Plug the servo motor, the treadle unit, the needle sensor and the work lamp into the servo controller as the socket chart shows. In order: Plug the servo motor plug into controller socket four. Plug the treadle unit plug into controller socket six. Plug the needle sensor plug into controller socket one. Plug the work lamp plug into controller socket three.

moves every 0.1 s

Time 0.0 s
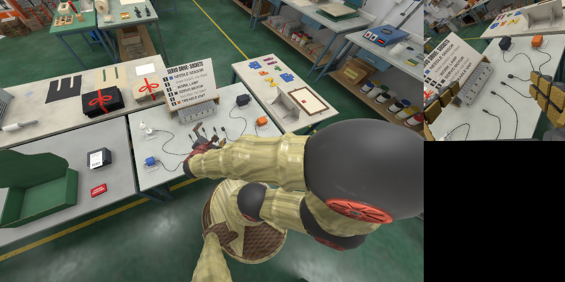C560 R500655351524548584578543454132e541539264

R502499499
R502499499 B500502499
B499507495
B499515490
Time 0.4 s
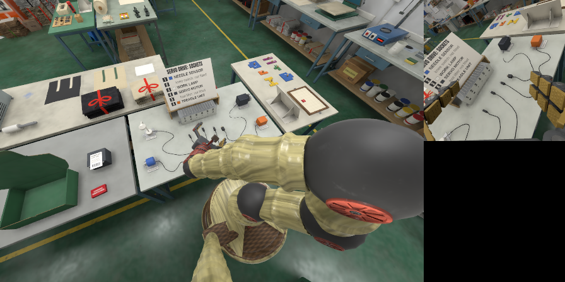C560 R500655350524548584578543454132e541539263

B498522485
B498529481
B498535477
B497541473
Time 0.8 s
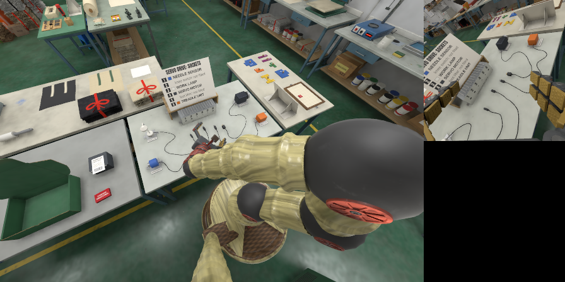C560 R500655350524548584578543454132e543539265

B497546470
B497550467
B497552465
B497554464
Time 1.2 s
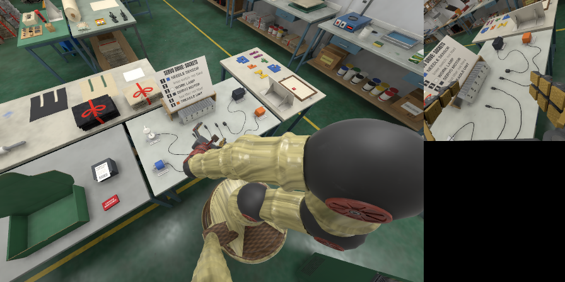C560 R500655351524548584578543454132e543539265

B497556464
B497556464
B497555464
B496552465
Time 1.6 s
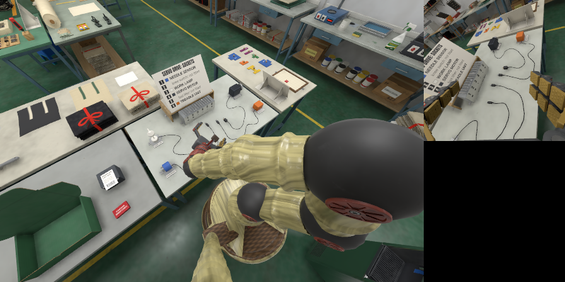C560 R500655351524548584578543454132e541539264

B497549467
B497545470
B497541474
B498535477
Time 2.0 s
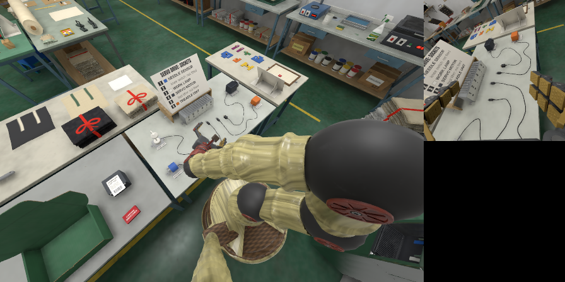C560 R501655351524548584578543454132e544539265

B498528481
B498522486
B499515491
B500507495
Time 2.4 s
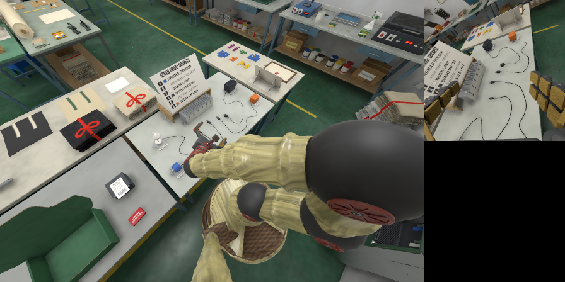C560 R501655351524548584578543454132e543539264

hold
hold
hold
hold
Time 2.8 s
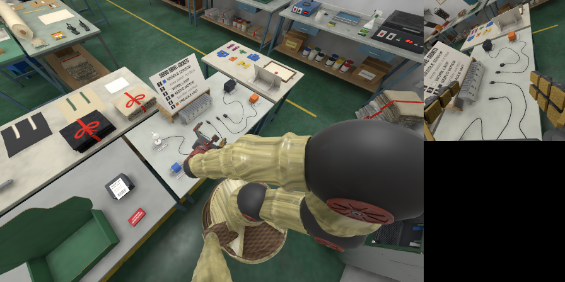C560 R500655350524548584578543454132e541539263

R490507509495496497500
R481517520490492494500
R478520526488491493500
R479520527488490493500
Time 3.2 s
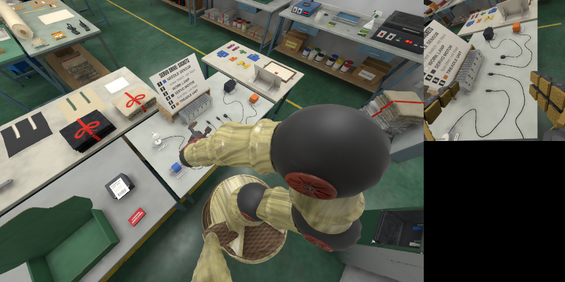C560 R492663359520558579586529457132e533539269

R481519528489488494500
R483518529489487495500
R485518530490486496500
R486519531491486496500
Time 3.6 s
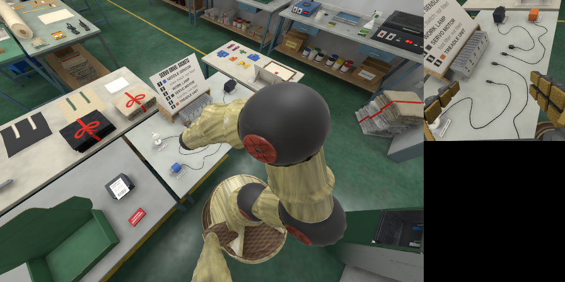C560 R484672372511569571594515471132e523540279

R488519532492485496500
R490518534492485497500
R493517535493485497500
R496517535494484498500
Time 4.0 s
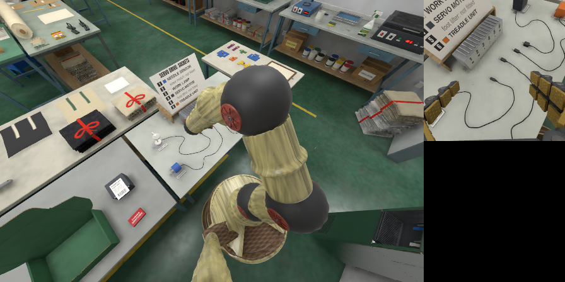C560 R480681387500577564599507491132e518543292

R498516535495483498500
R501515535496483499500
R505515535498483499500
R508515534499483499500
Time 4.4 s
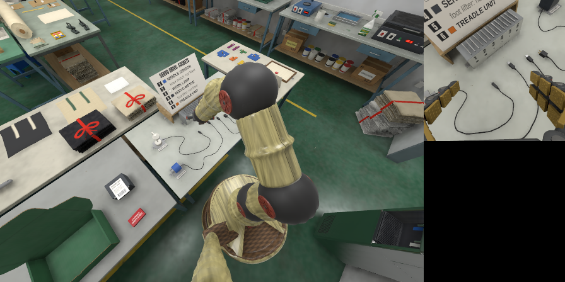C561 R480690402487581557599505516132e518549304

R511514533499483500500
R514512533500483500500
R518512531502483500500
R521511529503483501500
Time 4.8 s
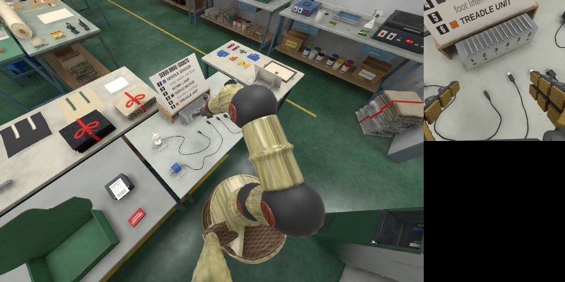C561 R485696416473581552591505541132e525565308

R524510526504483501500
R526509525505484501500
R527510524506484501500e516528519
R528509521506485502500e516518526
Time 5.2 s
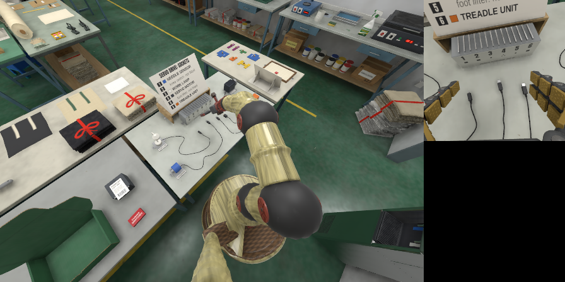C560 R495702428459578548578503563132e532581312

R525506517506488502500e514513522
R519503510505492501500e511510516
R510499504503496500500e505505509
R503498500502499500500e501503505
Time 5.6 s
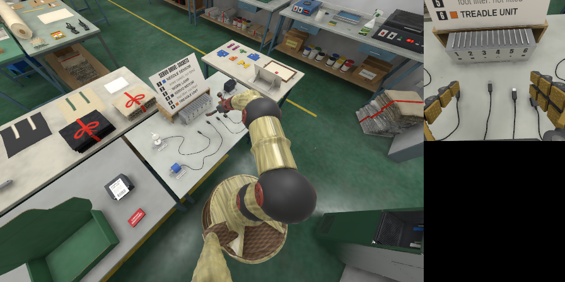C561 R501703431452574547570500571132e536584318

hold
hold
hold
hold
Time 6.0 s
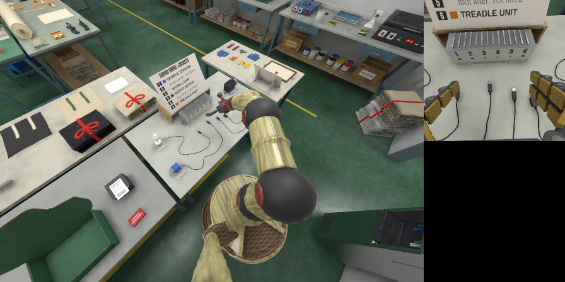C561 R501704432453574547570500571132e537584318

R500497499
R500496498
hold
hold
hold
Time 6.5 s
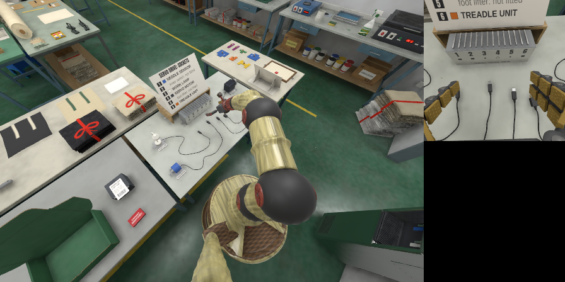C561 R501703432453574547570500571132e537584318

R508503501499499499460
R518509504499498499460
R529515508499498499460
R536519510499498499500
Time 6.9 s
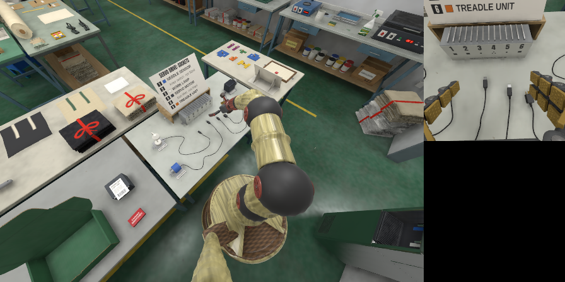C561 R508707434452575545569500573132e540587322

R540520510499497499500
R541521510499498498460
R540520511499498498460
R537519510499498498460
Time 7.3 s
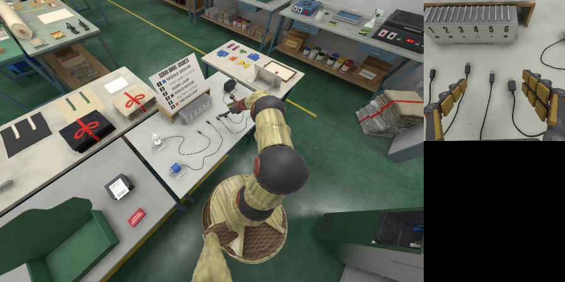C561 R525717439452577541565501576105e548594331

R532517508499498498460
R526513506500498498460
R519509504500499498460
R512505502500500499460
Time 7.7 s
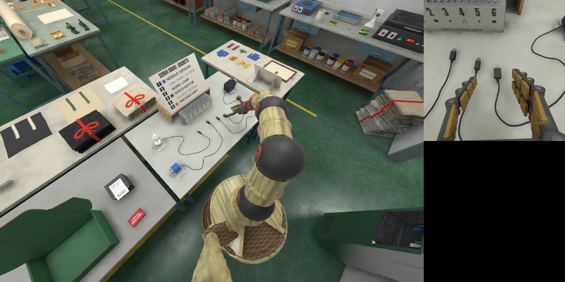C561 R537724442452579539563500578068e554601337

R505501500500500499468
hold
Re500507501
hold
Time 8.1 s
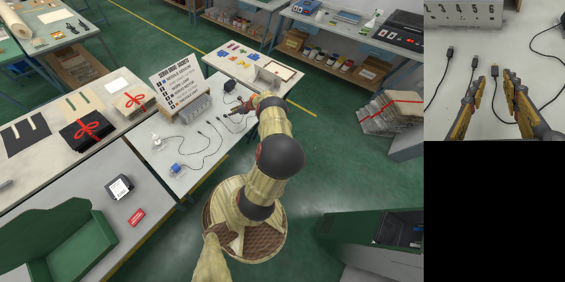C561 R539725443452579538563500578036e555602337

hold
hold
hold
R499498498
hold
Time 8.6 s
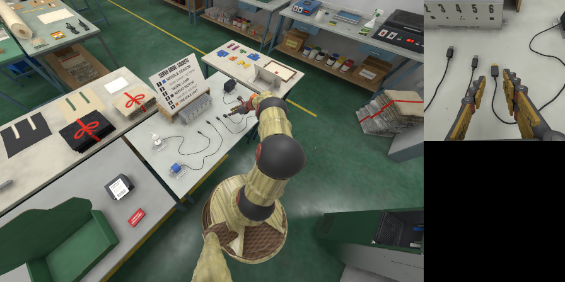C561 R539725443452579538563500578036e554602337

R499498498
hold
hold
R496503501
R492508505
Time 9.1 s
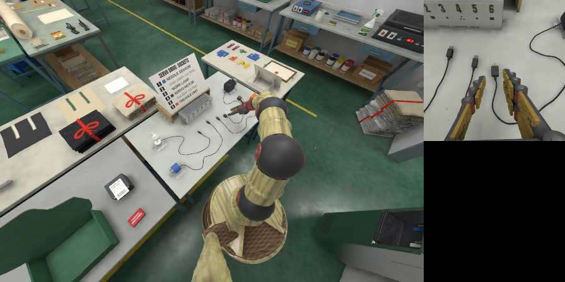C561 R538726443452579539563500578036e554602338

R489514508
R487518510
R488519509
R490519507
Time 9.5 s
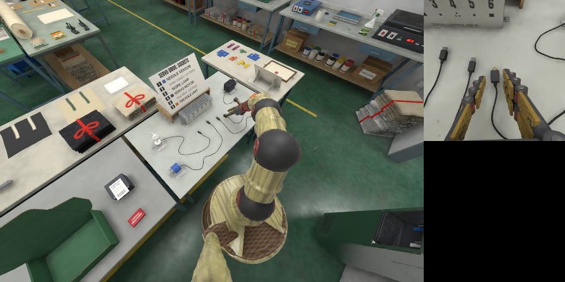C561 R533734447452579538563500578036e553609342

R494516504
R497513501
R499508499501501501500
R499506498
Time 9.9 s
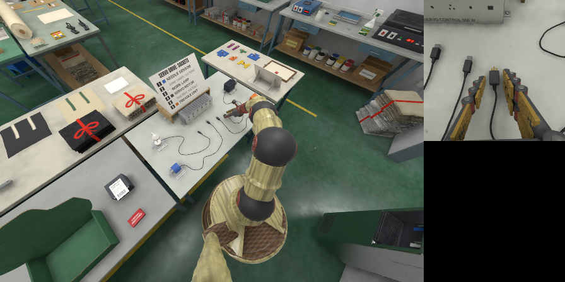C561 R531741449452579538563500578036e552615345

hold
hold
R499499499500500499464
R499498499
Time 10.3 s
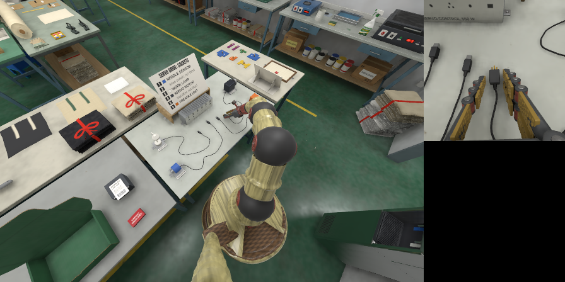C561 R531742449452579539563500578036e552615345

R499498499500500500500
R500498499
hold
hold
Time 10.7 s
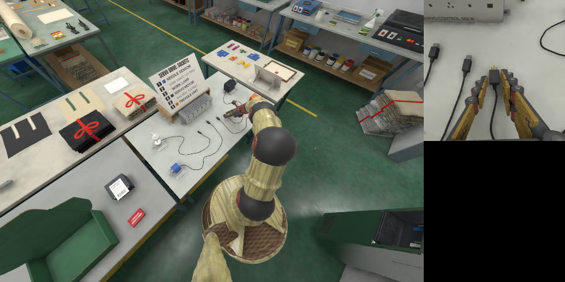C561 R531742449452579539563500578024e552615345

hold
hold
R499489499e499499500
R496479498e497493495
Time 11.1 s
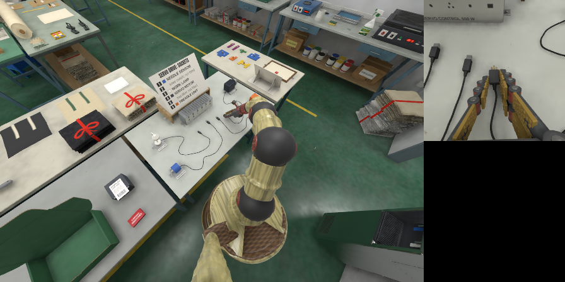C561 R531741448452579539563500577021e552615344

R485473498500501500500
R473475496500502500500
R463483496500502500500
R456493494500502500500
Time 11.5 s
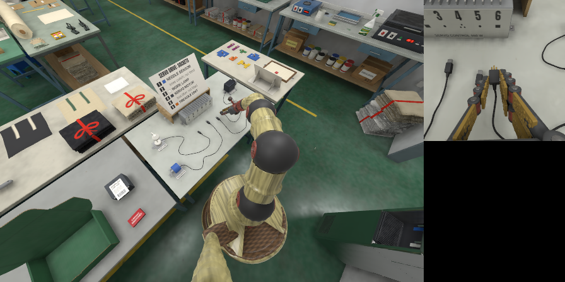C561 R521731448453579540565500576021e546607341

R454498494
R455498495500502501500
R457498496500502501500
R459499497500502500500
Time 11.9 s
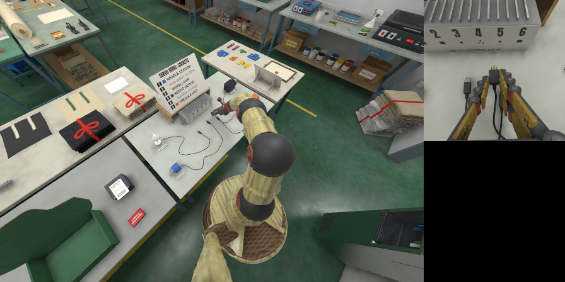C561 R502731446455579541567500574021e536605339

R464499501
R471499504500501501500
R481498506
R490497506
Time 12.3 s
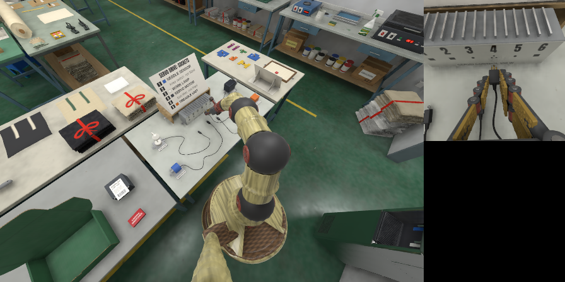C561 R490732448455579542569501573021e530606341

R496497503
R499497501501500500500
hold
hold
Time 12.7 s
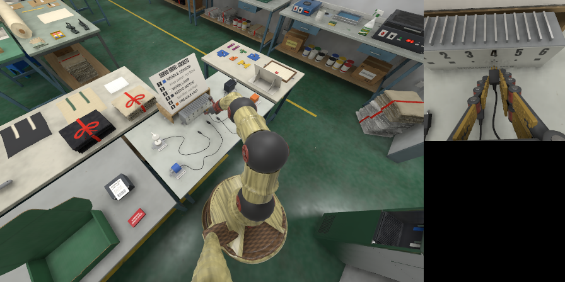C561 R488731449455579542569500573021e529606342

hold
hold
R501498499
hold
R501498499
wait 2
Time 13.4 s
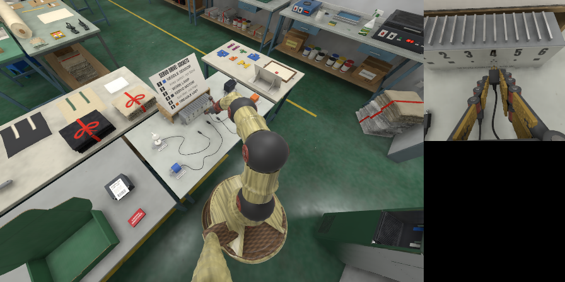C561 R488731449455579542569500573021e529606342

R496499503
R492499506500501499500
R492499506
R495498504
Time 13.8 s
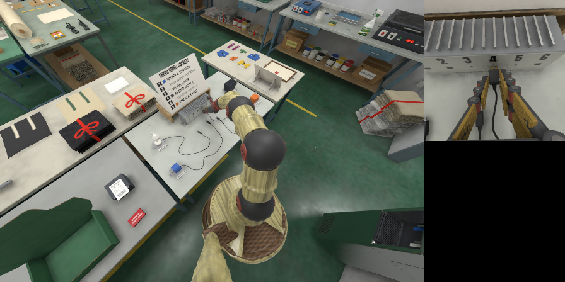C561 R486732452456579542569500572021e528607343

R496498503
R495497504
R494497505
R493496506
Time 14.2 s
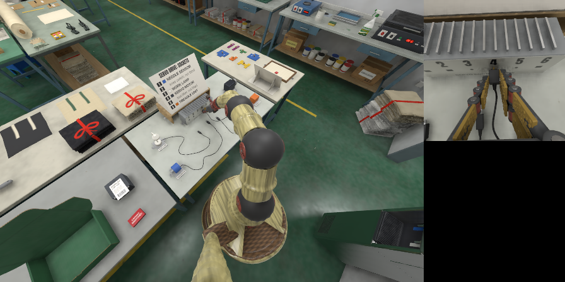C561 R484732453456580542569500572021e526607346

R493496507
R492496507
R493496507
hold
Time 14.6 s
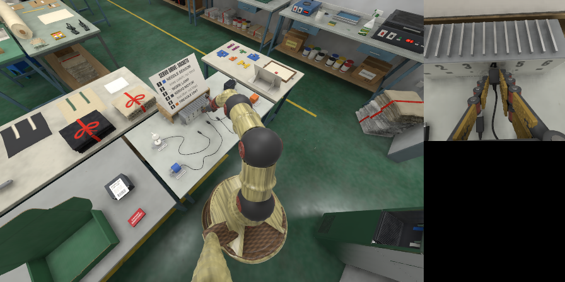C561 R483732455457580541569500572021e525607347

R498497502
R501497499
R502497498
R502497498
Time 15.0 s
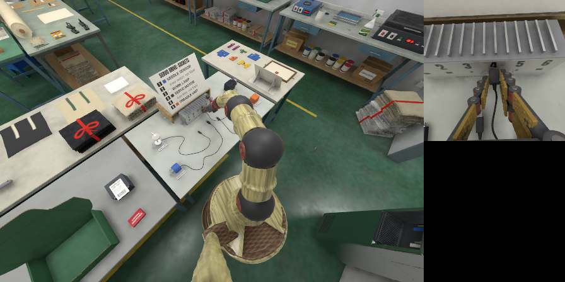C561 R484732454456579542569500572021e527607345

hold
hold
R500498498500500501515
R500498499
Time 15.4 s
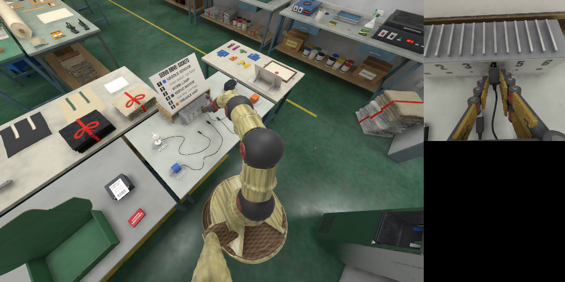C561 R484732453456579542569500572021e527607345

R500498499
hold
hold
hold
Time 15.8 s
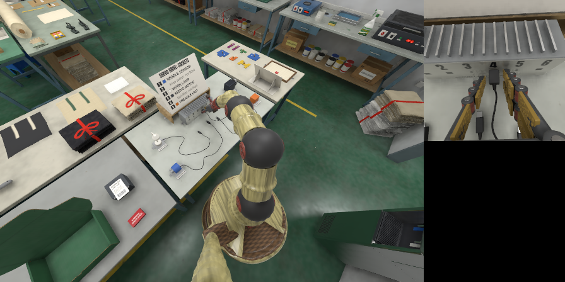C561 R484732454456579542569501572036e527608345

hold
hold
R504490495501500500494
R509481491e504490492
R521476485
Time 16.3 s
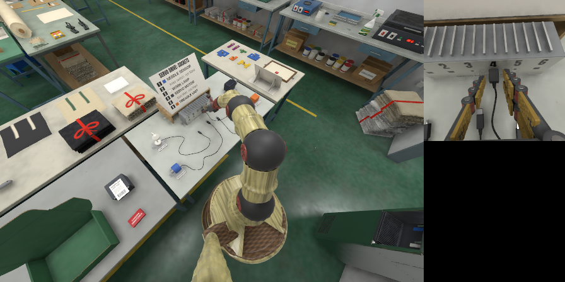C561 R486728452456579543569500572036e528605342

R532479479499501499500
R540488478499502500500
R543497478
R544503478499501500500
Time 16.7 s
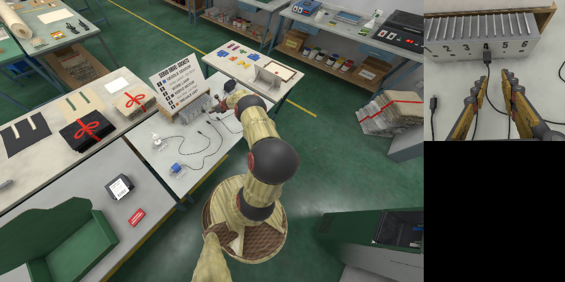C561 R499723445457579544571500571030e536598335

R542503480499502499500
R537503482499502499500
R530502485500502500500
R521501489
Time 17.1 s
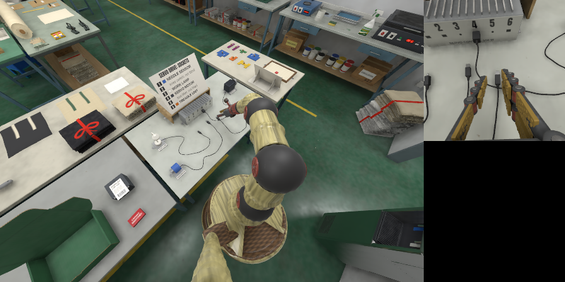C561 R517724437458579545573500568030e542596330

R513501492
R506500495
R501499497
hold
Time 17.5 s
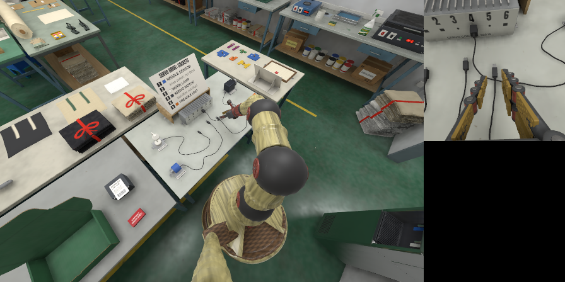C561 R521725435458579545573500568030e544596329

hold
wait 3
R499498498
hold
hold
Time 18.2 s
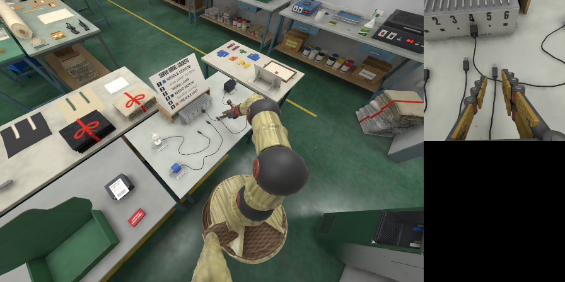C561 R521725435458579545573500568030e544596329

hold
R493503507500500500493
R487509516
R483516520
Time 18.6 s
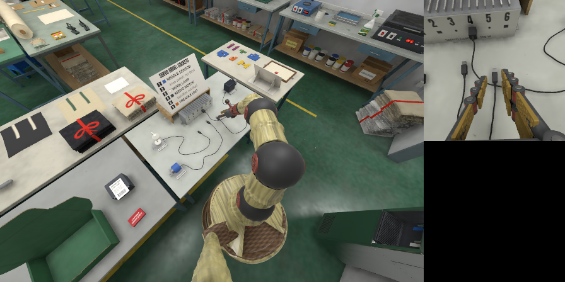C561 R517728440458579544573500568029e543599333

R484520519
R490522511501500499500
R497521502
R500514497501500500500
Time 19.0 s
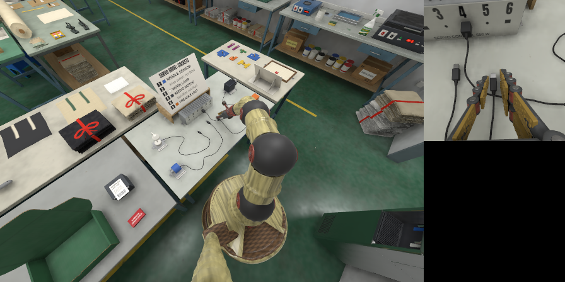C561 R514738443459580544573500569023e541607338

R500507497
R500503499
R500503499
R503502496
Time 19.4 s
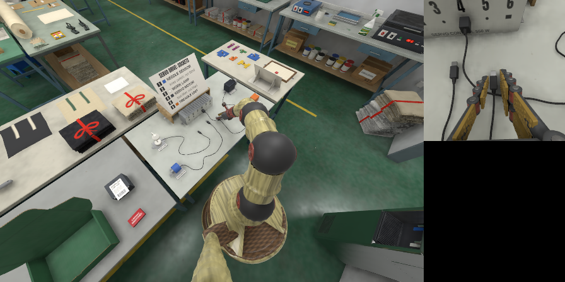C561 R514741443458580544573500569023e541610339

R506501492
R504500494
R501500497
hold
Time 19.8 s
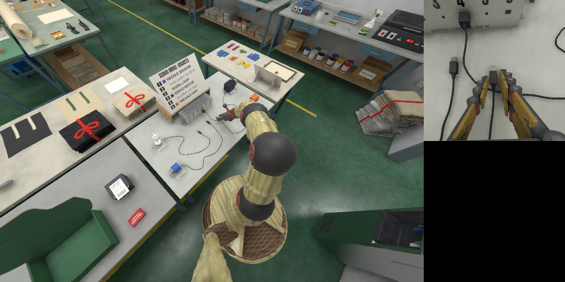C561 R516742442459579544573500568023e542610338

R499499499
hold
hold
R499499498500500500477
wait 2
R500498498
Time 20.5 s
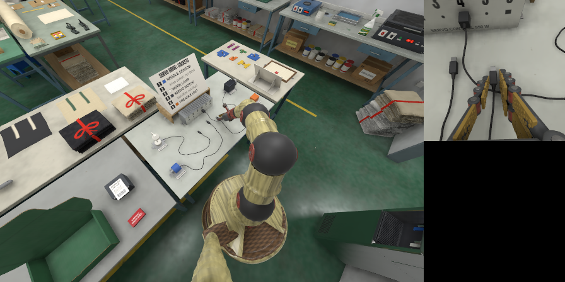C561 R516742442459580544573500568021e541610338

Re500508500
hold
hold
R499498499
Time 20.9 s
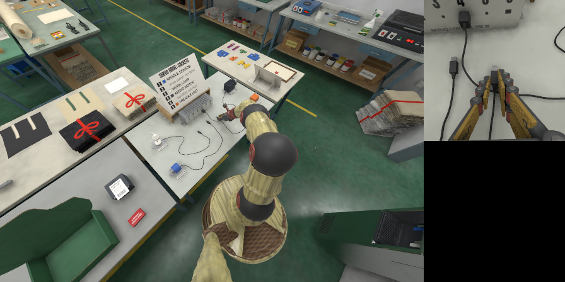C561 R516742442459580544573500568015e542611338

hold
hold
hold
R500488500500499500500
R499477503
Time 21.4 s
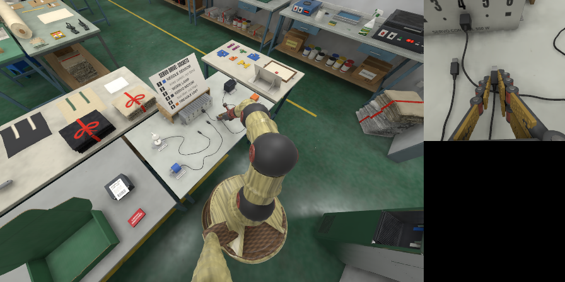C561 R516739442458579544572500569015e542610337

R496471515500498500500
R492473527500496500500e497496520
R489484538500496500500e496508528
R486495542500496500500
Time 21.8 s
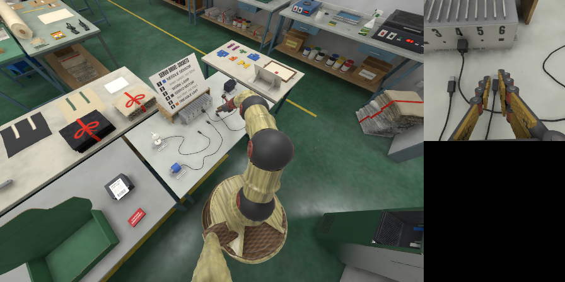C561 R512730456456580541569500573014e541606344

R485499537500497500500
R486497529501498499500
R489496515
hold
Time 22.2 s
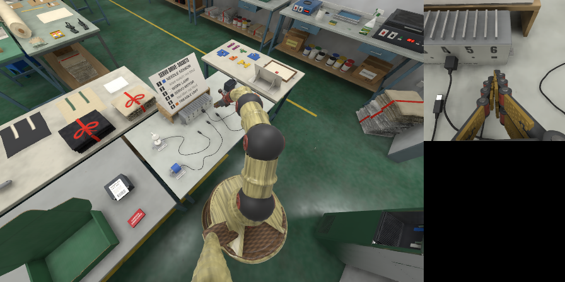C561 R507731465455580539566500575000e538612352

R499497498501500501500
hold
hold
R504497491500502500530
